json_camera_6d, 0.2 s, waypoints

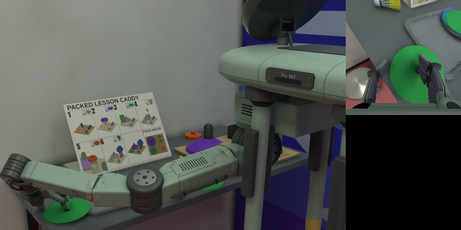R -383 286 1316, 17 56 81, 98 -19 -7, 72. Base. Camera 643, 0 -97 -26
{"arm": {"position": [-0.383, 0.286, 1.316], "rotation": [-0.115, -0.807, 0.579, 0.978, -0.193, -0.074], "gripper": 0.072}, "base": [0.000, 0.000, 0.000]}

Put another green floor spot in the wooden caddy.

{"arm": {"position": [-0.382, 0.291, 1.318], "rotation": [-0.116, -0.806, 0.581, 0.978, -0.194, -0.073], "gripper": 0.071}, "base": [0.000, 0.000, 0.000]}
